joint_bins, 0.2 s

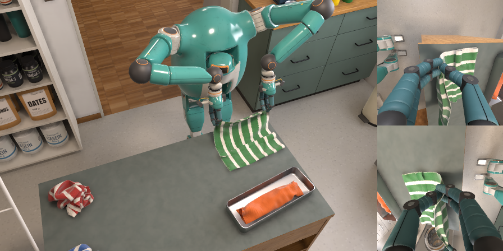R joints 101 62 -87 130 -99 76 93, 386 -131 977, 26 0 -96, -96 2 -26, 0, tips 0 -3 145, 12 0 145, -12 6 148. L joints 127 56 -120 132 -98 52 99, 375 131 963, 27 0 -96, 96 -1 27, 0, tips 0 6 145, 12 -3 146, -12 -5 146. Torso joints 484. Base. Camera 1281 -576 2101, -62 22 -76, 34 94 -1

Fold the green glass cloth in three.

124 127 125 141 115 129 144 1 128 128 128 128 128 128 128 128 128 124 125 127 140 107 132 152 0 128 128 128 128 128 128 128 128 128 128 128 128 128
